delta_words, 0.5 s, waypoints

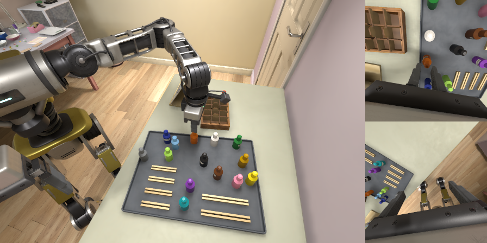R -268 293 69, 0 100 0, -79 0 -62, 110. L 28 458 378, 0 100 1, -31 1 -95, 25. Base. Camera 560, -3 75 66, 100 4 0

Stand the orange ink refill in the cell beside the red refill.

L left 5 down 36 near 2 tipaway 0 B500500500
